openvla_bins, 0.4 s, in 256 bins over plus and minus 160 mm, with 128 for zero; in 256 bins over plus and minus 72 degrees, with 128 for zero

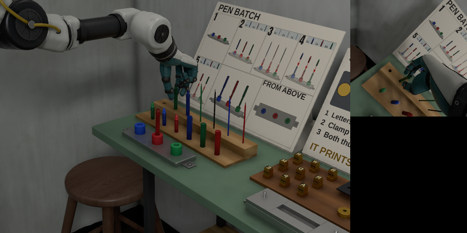R 1 -63 1391, 2 90 44, 60 -36 71, 18, tips 15 30 124, 24 63 125, 6 63 126, -10 40 66, -21 39 59. Base. Camera 579, 0 -92 -40

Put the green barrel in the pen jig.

128 128 128 128 128 128 34 128 132 128 128 124 128 128 123 128 128 128 128 128 128 128 128 128 128
